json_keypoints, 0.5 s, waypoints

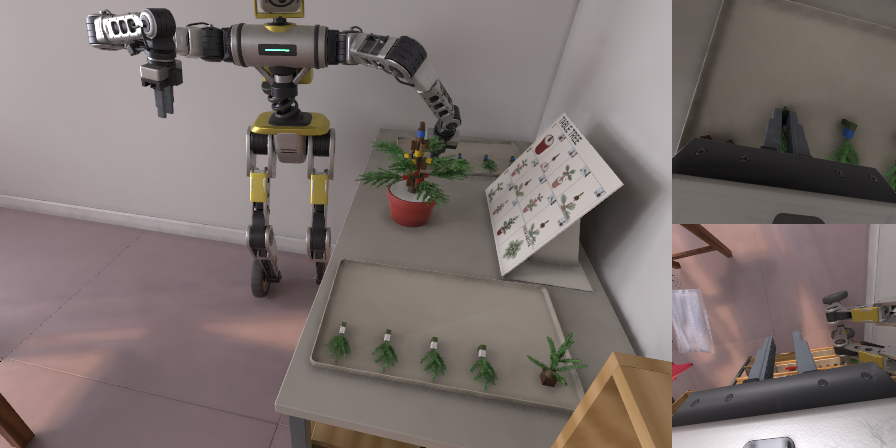R 396 -252 1050, -2 -16 -99, -99 12 0, 25. L 64 536 809, -56 -1 -83, 4 100 -4, 8. Base. Camera 1374 242 1376, -83 -4 -56, -5 100 1
{"right": {"points": [398.1, -232.2, 1168.6, 418.3, -254.2, 1050.2, 373.4, -249.0, 1050.2]}, "left": {"points": [130.5, 538.1, 909.1, 64.3, 550.4, 808.8, 63.2, 522.2, 810.0]}, "base": [0.0, 0.0, 0.000]}

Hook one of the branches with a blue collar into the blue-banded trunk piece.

{"right": {"points": [398.2, -232.5, 1168.6, 418.3, -254.2, 1050.2, 373.4, -249.0, 1050.2]}, "left": {"points": [135.5, 533.0, 979.2, 72.8, 542.8, 876.9, 70.9, 522.6, 878.1]}, "base": [0.0, -0.1, 0.000]}
